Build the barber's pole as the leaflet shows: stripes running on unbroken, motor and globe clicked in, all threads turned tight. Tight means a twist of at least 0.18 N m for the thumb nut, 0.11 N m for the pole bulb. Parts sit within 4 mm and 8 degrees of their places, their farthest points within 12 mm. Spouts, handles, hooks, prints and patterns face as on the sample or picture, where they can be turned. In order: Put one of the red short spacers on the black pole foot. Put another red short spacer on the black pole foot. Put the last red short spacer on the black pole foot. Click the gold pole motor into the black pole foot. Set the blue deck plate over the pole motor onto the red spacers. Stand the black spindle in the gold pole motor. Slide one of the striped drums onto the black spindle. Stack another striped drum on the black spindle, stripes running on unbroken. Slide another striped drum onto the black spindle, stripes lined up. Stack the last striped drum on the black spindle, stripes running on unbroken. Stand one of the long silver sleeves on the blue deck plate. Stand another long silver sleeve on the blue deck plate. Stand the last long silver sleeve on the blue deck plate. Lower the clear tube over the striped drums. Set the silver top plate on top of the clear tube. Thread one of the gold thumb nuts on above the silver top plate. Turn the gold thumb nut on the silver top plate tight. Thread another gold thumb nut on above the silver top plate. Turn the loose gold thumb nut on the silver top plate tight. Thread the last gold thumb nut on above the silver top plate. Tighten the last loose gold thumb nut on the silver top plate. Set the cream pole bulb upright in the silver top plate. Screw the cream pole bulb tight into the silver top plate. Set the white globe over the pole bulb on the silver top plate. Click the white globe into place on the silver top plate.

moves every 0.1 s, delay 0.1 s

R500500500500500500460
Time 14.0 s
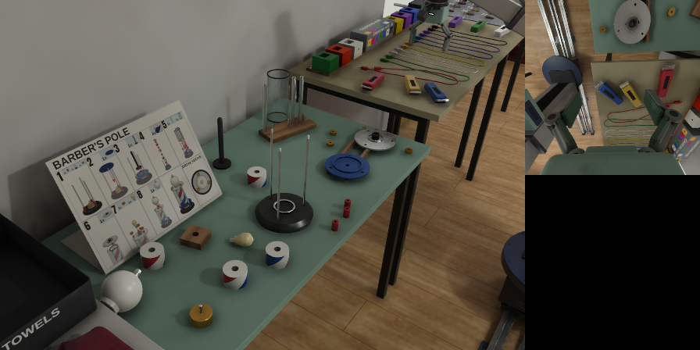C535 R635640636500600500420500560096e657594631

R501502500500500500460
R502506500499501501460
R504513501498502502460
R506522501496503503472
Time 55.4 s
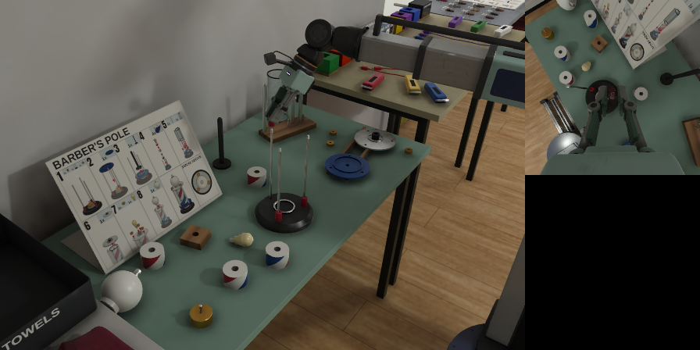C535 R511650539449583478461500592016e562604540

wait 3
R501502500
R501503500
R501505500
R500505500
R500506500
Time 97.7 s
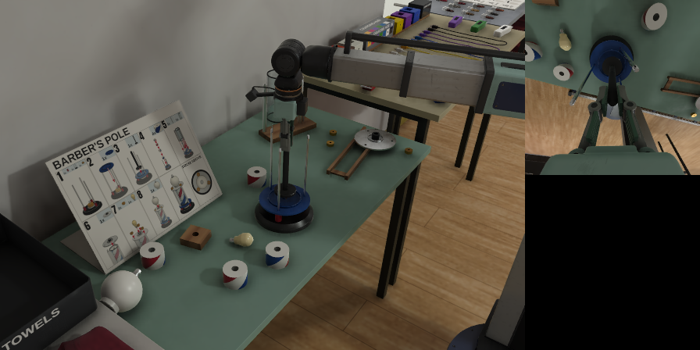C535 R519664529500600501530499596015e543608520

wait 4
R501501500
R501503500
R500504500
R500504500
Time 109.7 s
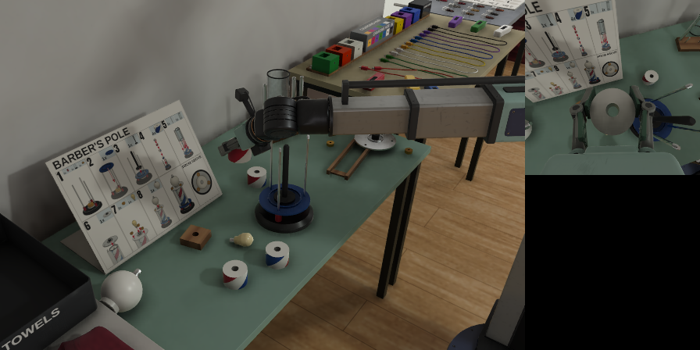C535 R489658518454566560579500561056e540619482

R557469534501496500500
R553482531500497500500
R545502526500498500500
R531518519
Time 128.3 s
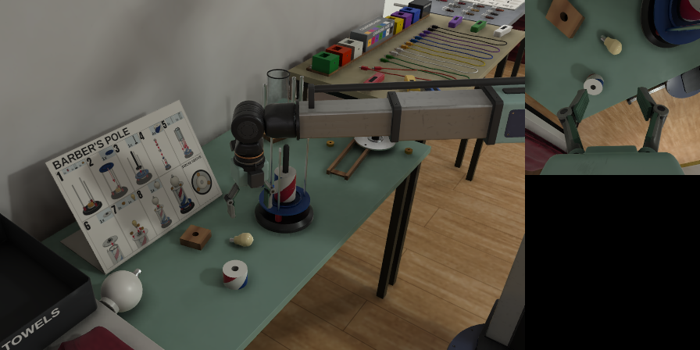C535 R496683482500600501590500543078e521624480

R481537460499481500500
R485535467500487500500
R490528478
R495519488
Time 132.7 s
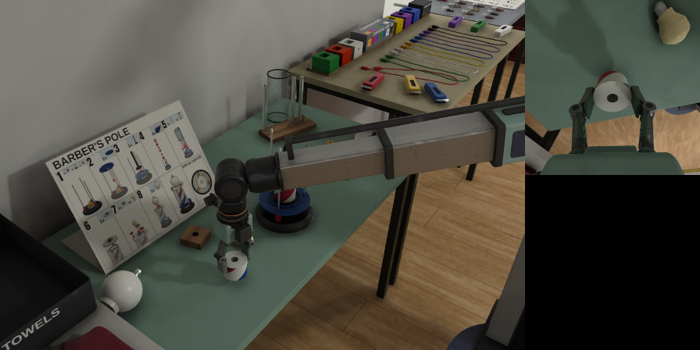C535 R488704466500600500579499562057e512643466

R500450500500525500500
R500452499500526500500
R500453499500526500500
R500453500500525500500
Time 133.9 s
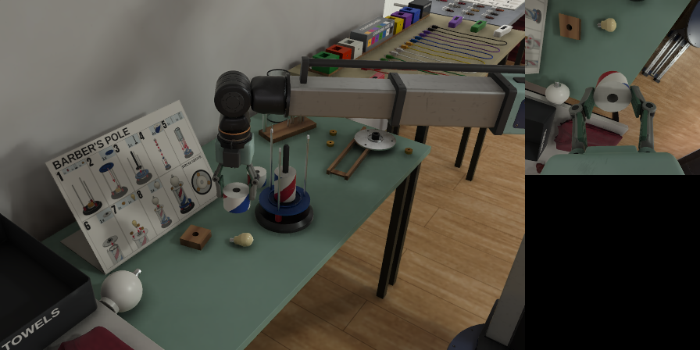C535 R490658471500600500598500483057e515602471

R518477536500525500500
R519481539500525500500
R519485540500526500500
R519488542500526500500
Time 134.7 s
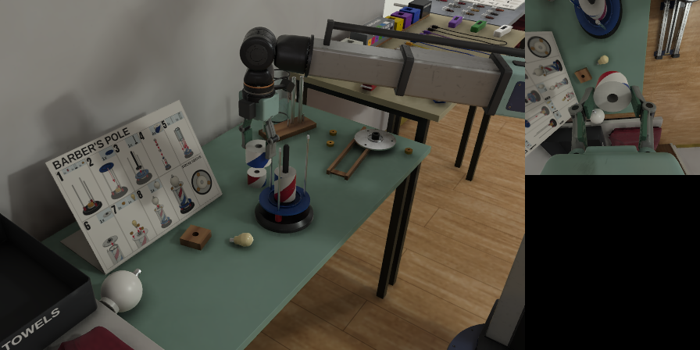C535 R503646495500600499573500431057e527591492

R520490542501525499500
R520490542501525500500
R520491542501526500500
R521495544500526500500
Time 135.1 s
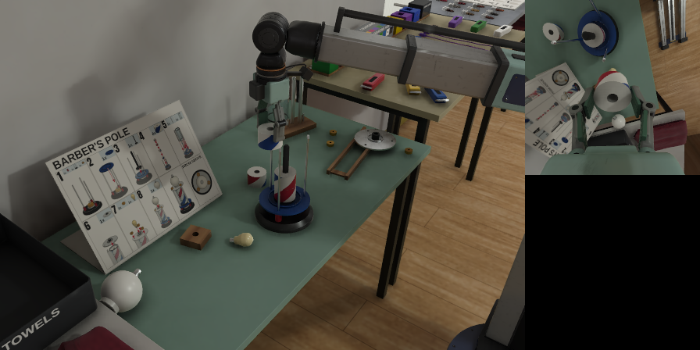C535 R509642508501600500550499414057e533589504

R523501547500525500500
R522514544500521500500
R517529535500514500500
R510536521
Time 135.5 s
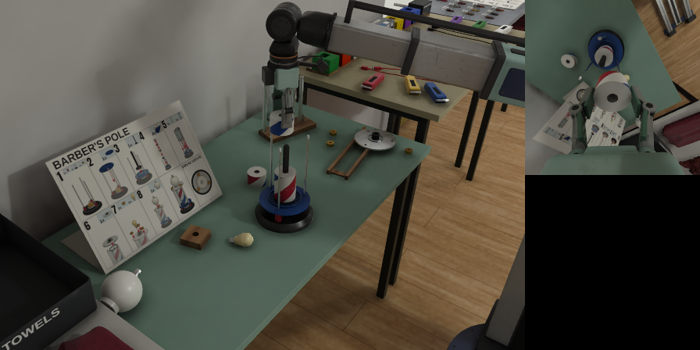C535 R517642523500600499524499403057e541589516

R505534511
R502523504
hold
hold
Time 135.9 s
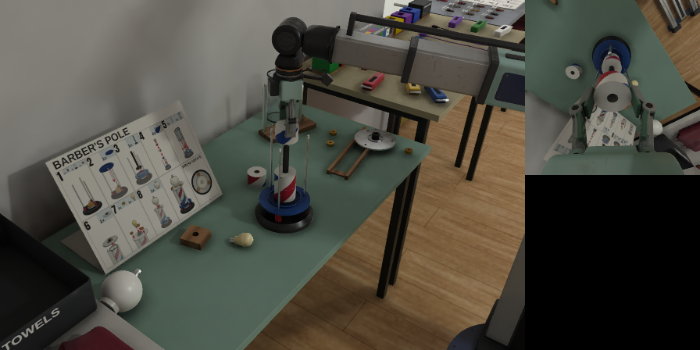C535 R520653528500600499518499402057e543598521

hold
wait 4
R500503500500501500500
R500507500500503500500
R500511500
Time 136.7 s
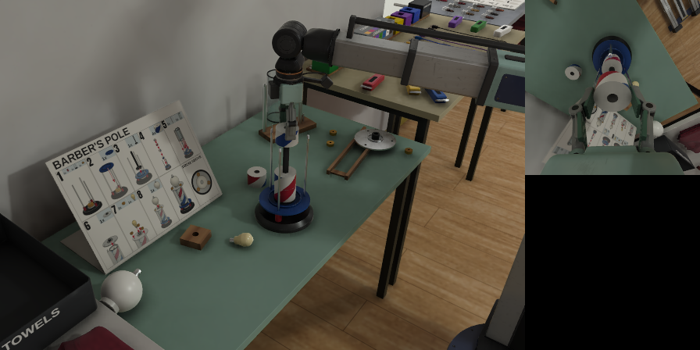C535 R520654528500600499518499402057e543599521

R500513500
R500519500
R500525500
R500534500
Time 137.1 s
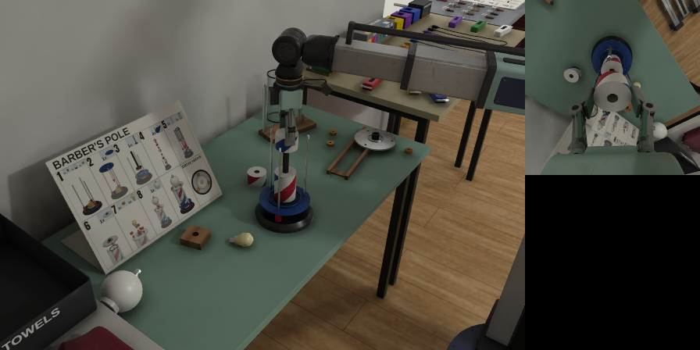C535 R520659528500600499516499401057e543602521

R500539500
R500539500
R500534500
R500525500
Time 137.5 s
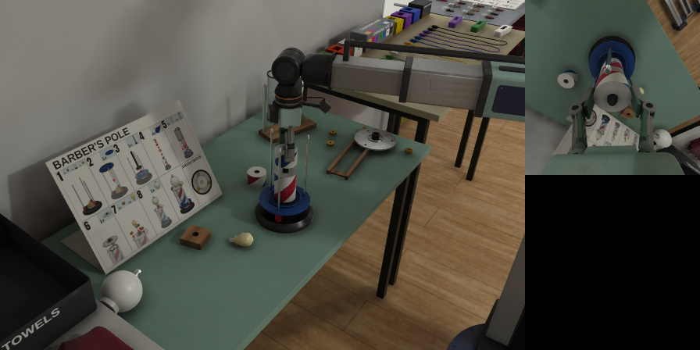C535 R520671528500600499516499401057e543612521

R500517500
R500510500
hold
hold
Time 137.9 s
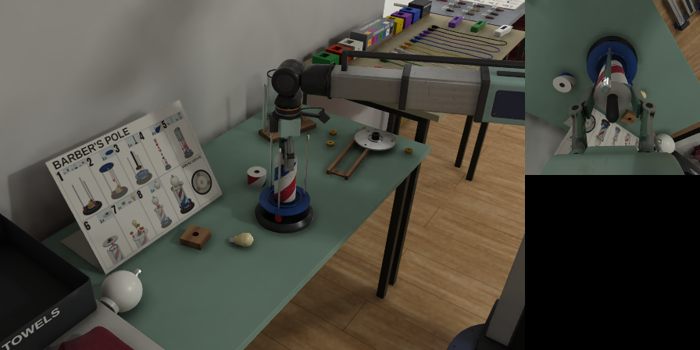C535 R520677528500600499516499401057e543618521

hold
R500500500500500500521
hold
hold
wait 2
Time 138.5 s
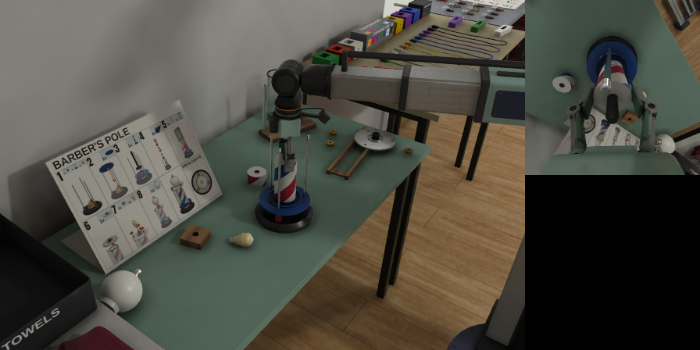C535 R520677528500600499516499401070e543619521

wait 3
R500499500
R500495500
R500489500
R500478500
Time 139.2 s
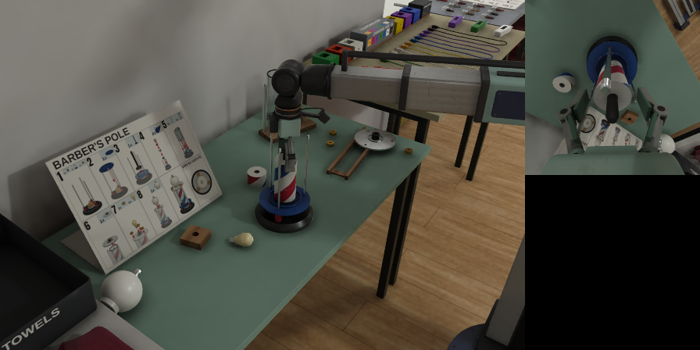C535 R520676528500600499516499401078e543618521

R500467500
R500453500
R499442501
R496438507500499500500
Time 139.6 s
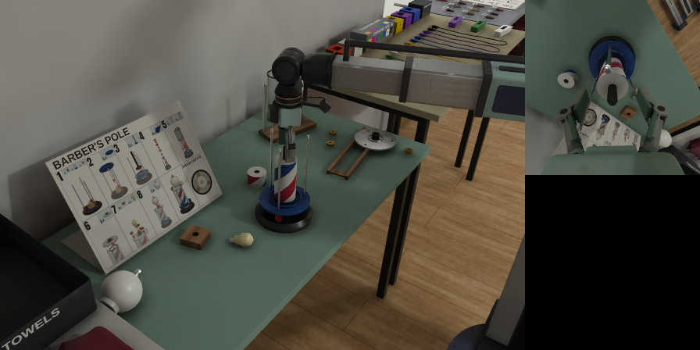C535 R520667528500600499516499401078e543610521

R492441516500496500500
R484458532500491500500
R476479546500485500500
R471500555500481500500
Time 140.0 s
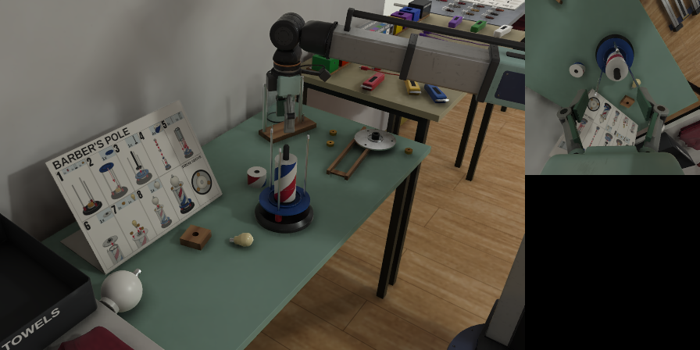C535 R518648533500600499519499402078e541594525

R469515558500479500500
R471526557501478500500
R473534554501478500500
R476544547501478500500
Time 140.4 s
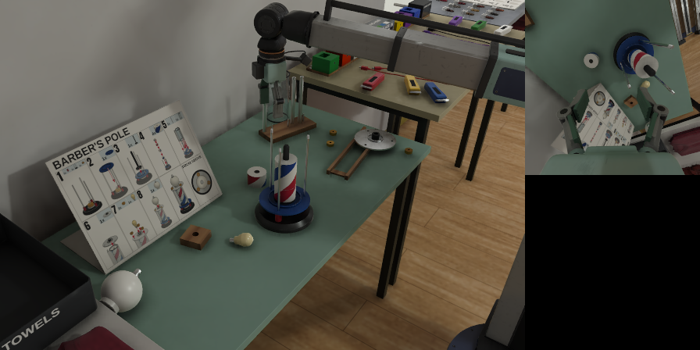C535 R509650551500600499540499409078e531596541

R480551539500478500500
R485559529500478500500
R490563520500478500500
R495566511501478500500
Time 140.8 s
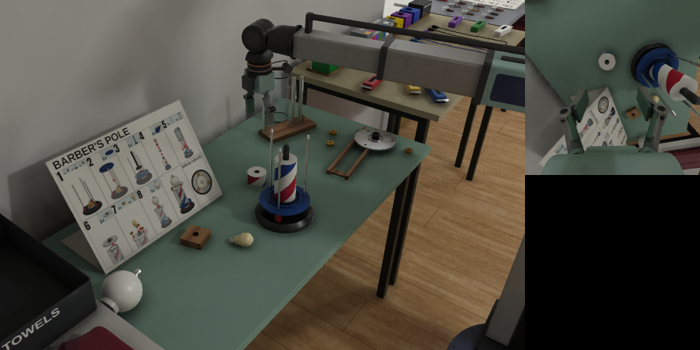C535 R502666565500600499562499421078e524609554

R498567505501479501500
R499563501501483501500
R500556500500488501500
R500542500
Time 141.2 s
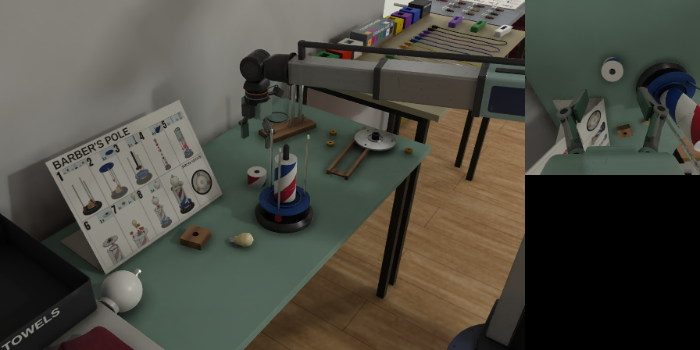C535 R500687568500600500579500438078e523628556

R500529500
R500515500
hold
hold
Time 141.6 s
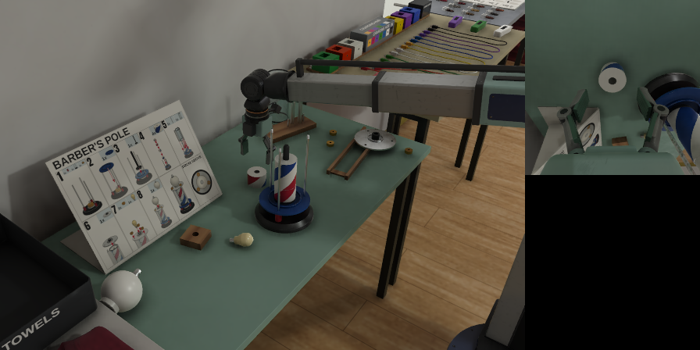C535 R500699568500600500582500443078e523638557

R500500500
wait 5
R500504500
R500510500
R500520500500501500500
R500527500
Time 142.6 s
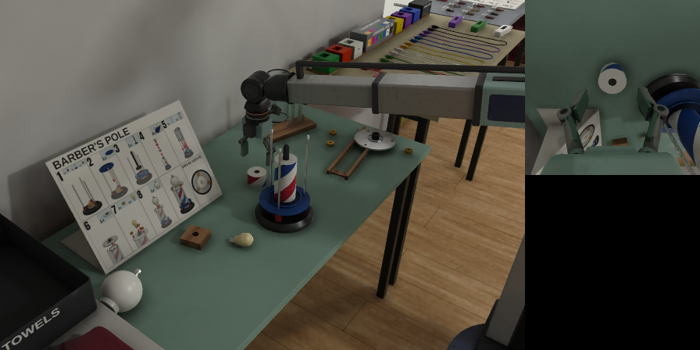C535 R501700568500600500582500442078e523640557

R500529500
R500527500
R500521500
R500516500
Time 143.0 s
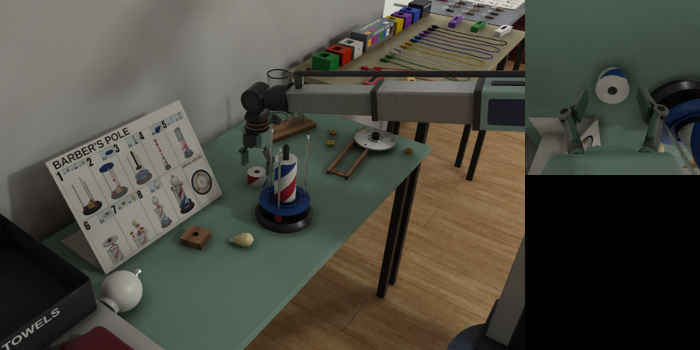C535 R500709568500600500581500442078e523647557

R500510500
hold
hold
hold
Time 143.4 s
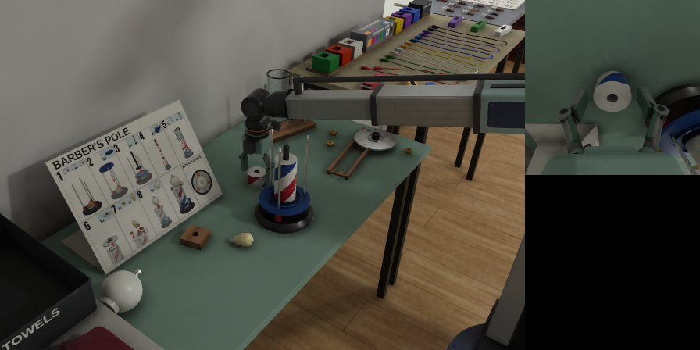C535 R500713568500600500581500442078e522651557

R500500500500500500469
hold
hold
hold
hold
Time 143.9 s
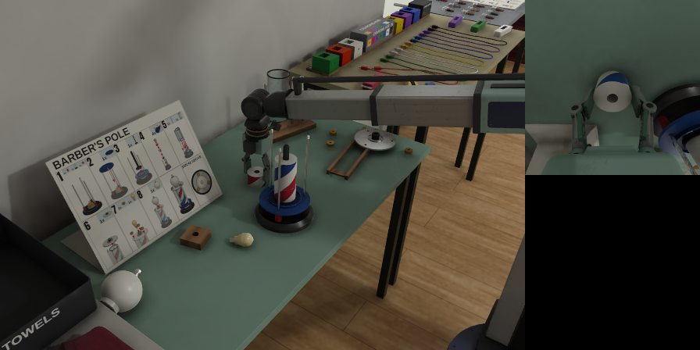C535 R500713568500600500581500442058e522651557

hold
R500500500
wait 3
R500499500
R500494500
R500487500500501500500
R500473500500502500500
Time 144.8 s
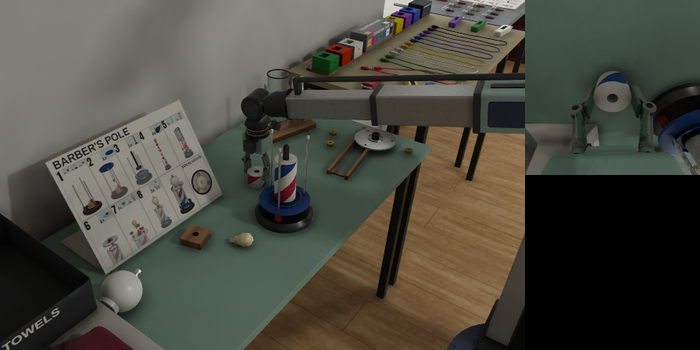C535 R500712568500600500581500442057e522651557

R500460499500504500500
R503446498500509500500
R506437497500513500500
R512432495500517500500
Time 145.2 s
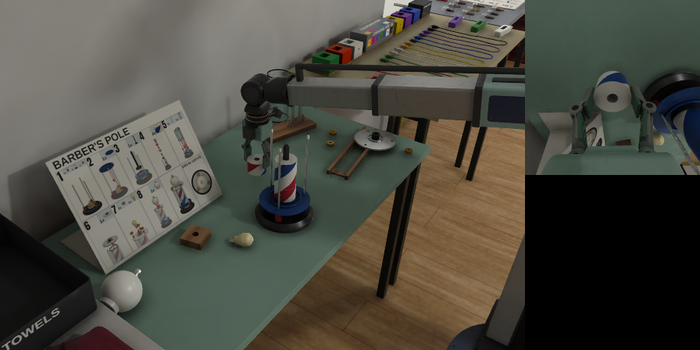C535 R501699567500600500578500437057e523641556

R519432492500518500500
R528437488500519500500
R535442484500519500500
R541447478500519499500
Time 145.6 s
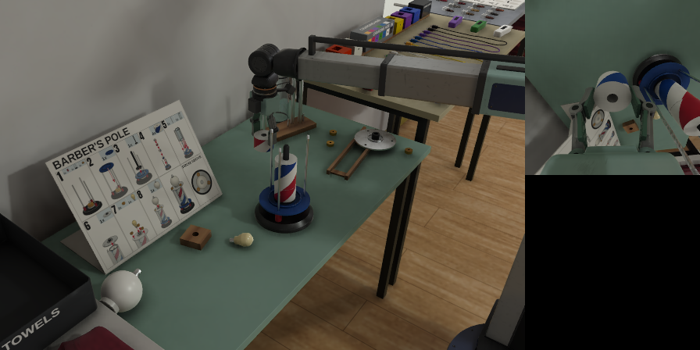C535 R507678565499600500563500423057e528622554

R542450473500518499500
R538451466500518500500
R530451460500519500500
R517451454500519500500
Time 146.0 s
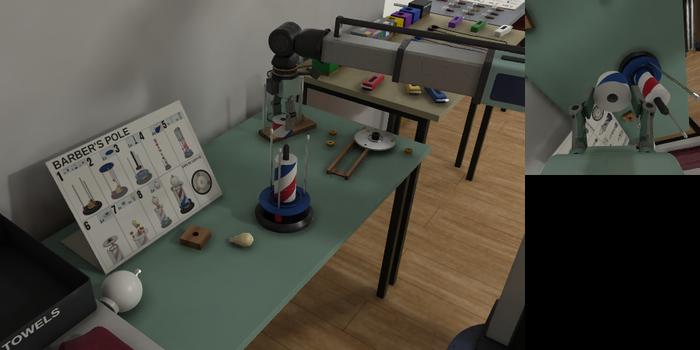C535 R520661555500600501546501411057e541607546

R506454450500519500500
R497461444500517500500
R492471443499516500500
R492496454499511500500
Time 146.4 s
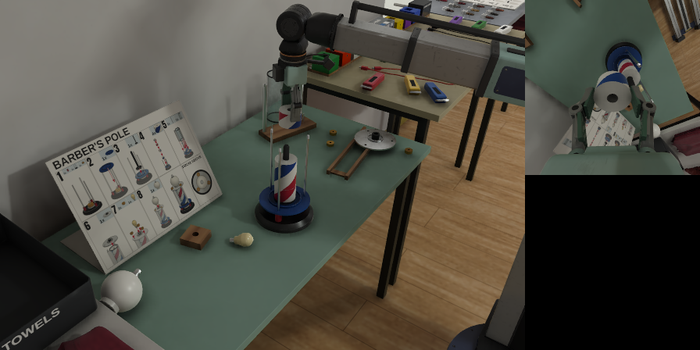C535 R522646539500600501527501404057e545594531

R494520469499507500500
R497531485
R498527494
R499515498500500500500
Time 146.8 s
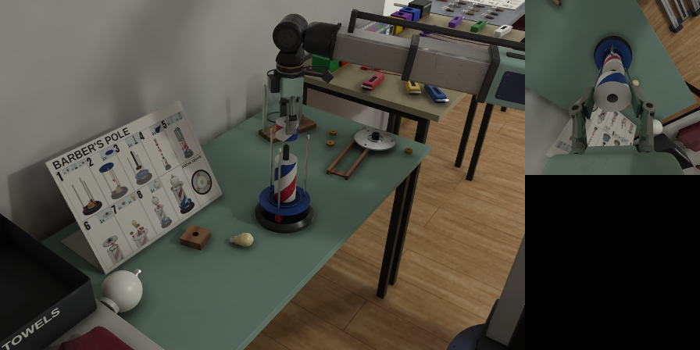C535 R520651529500600500518500402057e544595521

R500507500
hold
hold
R500500500
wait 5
R500503500
R500506500
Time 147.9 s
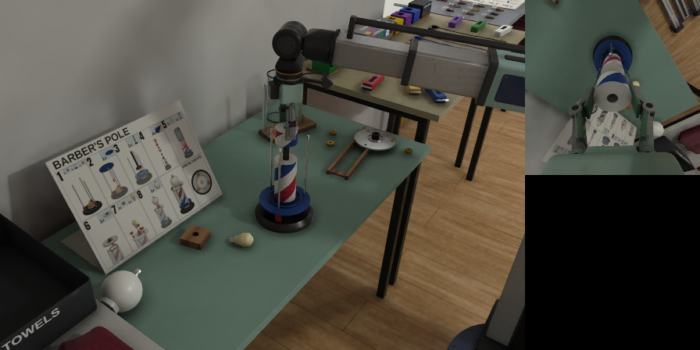C535 R520654528500600500519500402057e543599520

R500510500
R500512500
R500517500
R500521500
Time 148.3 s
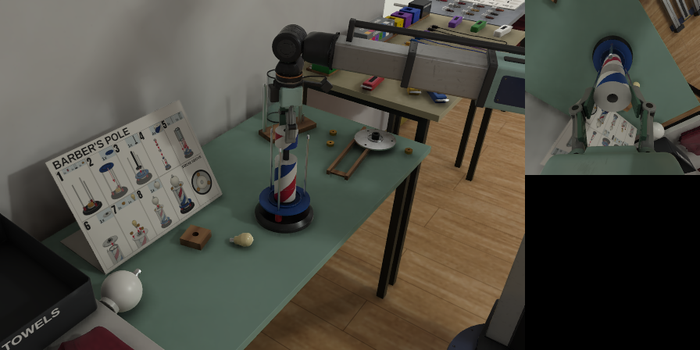C535 R520656528500600500519500402057e543601520

R500523500
R500522500
R500518500
R500514500
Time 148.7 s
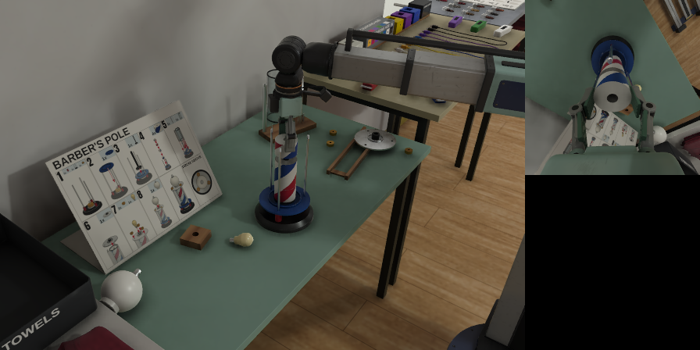C535 R519663528500600500519500402057e543607520

R500508500
hold
hold
hold
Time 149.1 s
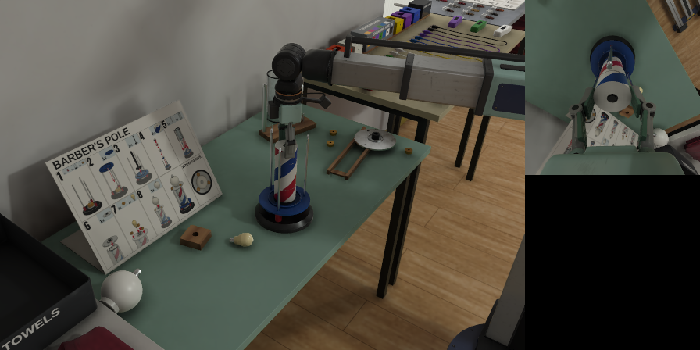C535 R520667528500600500519500402057e543610520

R500500500500500500510
R500500500500500500506
hold
hold
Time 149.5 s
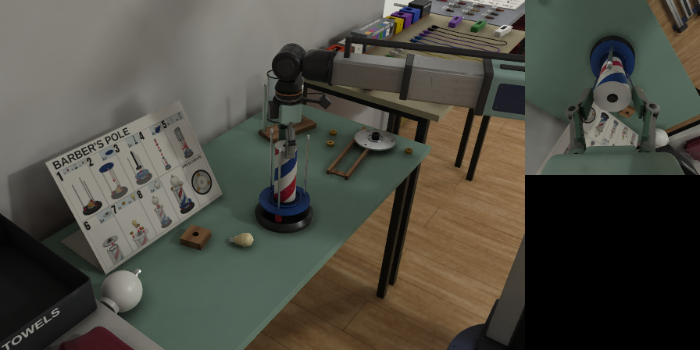C535 R520667528500600500519500402063e543610520

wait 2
R500499500
R500495500
R500489500
R500477500
R500466502
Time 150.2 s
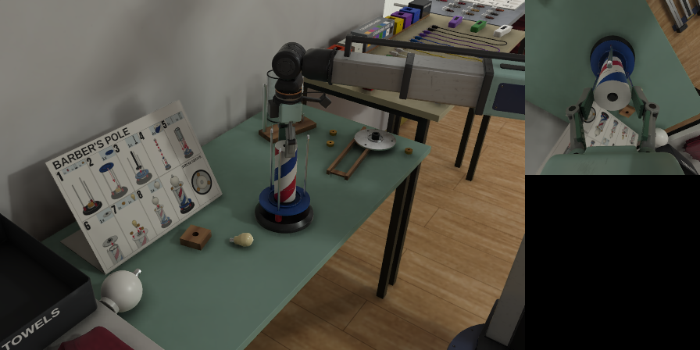C535 R520665528500600500519500402063e543609520

R498459513500499500500
R497460527500497500500
R494471543500491500500
R493485554500485500500
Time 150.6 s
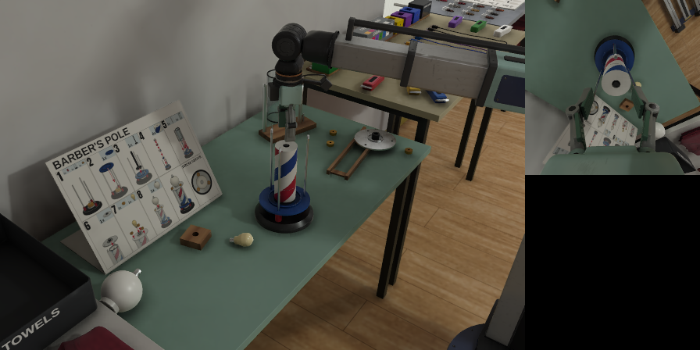C535 R519654531500600500520500402063e543599523

R492496558500479500500
R492503559500477500500
R492505559500476500500
R492506558500476500500
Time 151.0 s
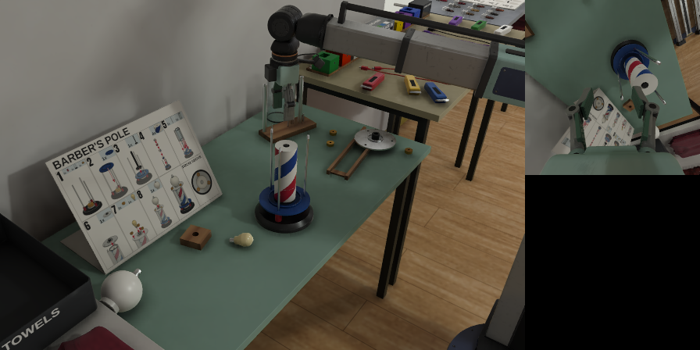C535 R517650549500600500538500408063e540596539

R492506558501475499500
R493506558501475500500
R492506557501475500500
R492506558500476500500
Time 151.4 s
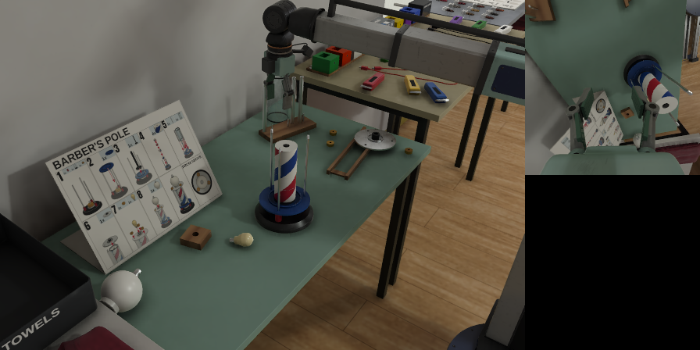C535 R515652568500600500562500422063e537597556

R492506558500476500500
R492506558500476500500
R493506558500475500500
R492506557500475500500
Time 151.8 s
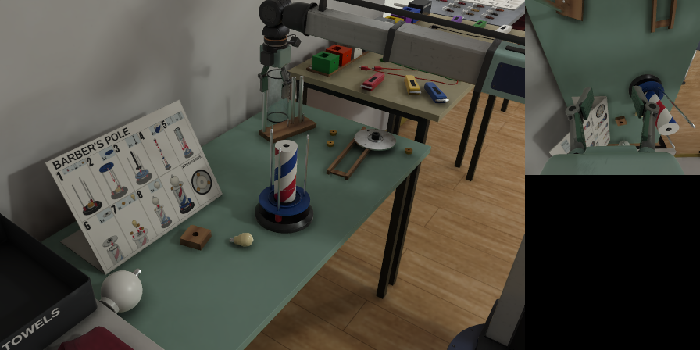C535 R513654587500600500581500441063e534599574

R492506557501475500500
R492506557501476500500
R493506558501476500500
R493507558500476500500
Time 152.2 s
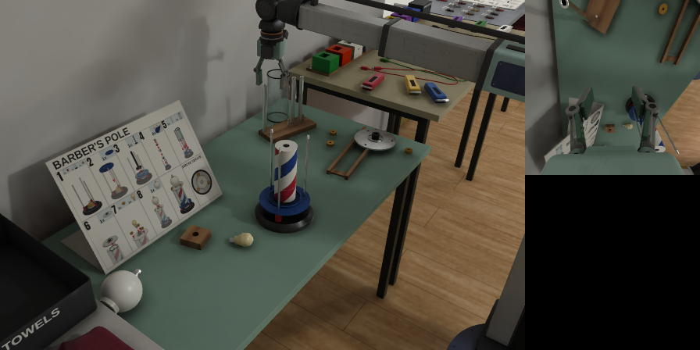C535 R511656606500600500594500466063e531601591

R492508559500475500500
R492509558500476500500
R492512556500481500500
R493515550500487500500
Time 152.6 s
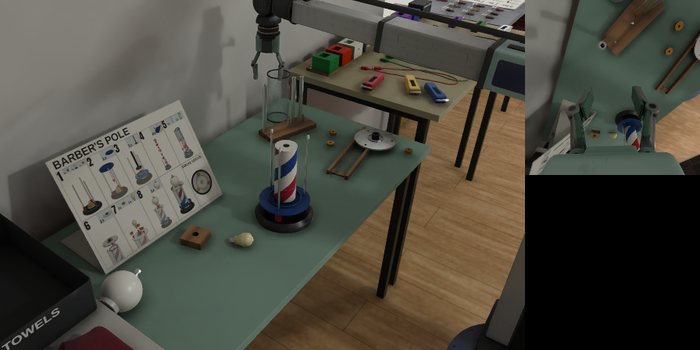C535 R509659625500600500600500493063e528603609

R495516537501493500500
R497515523
R499510510
R500505504
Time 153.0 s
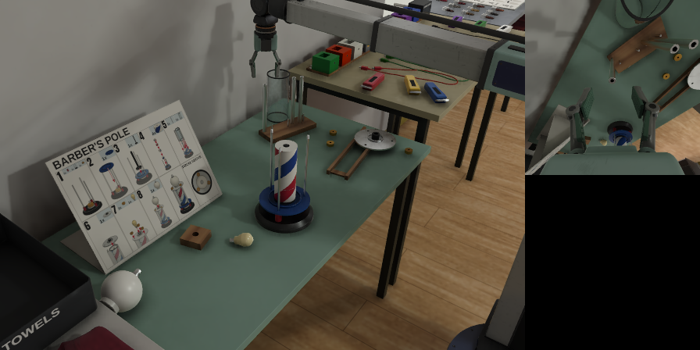C535 R507663638500600500600500505063e525607622

R500502501500500500500
hold
R500500500
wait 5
R500506500500500500473
R500514500
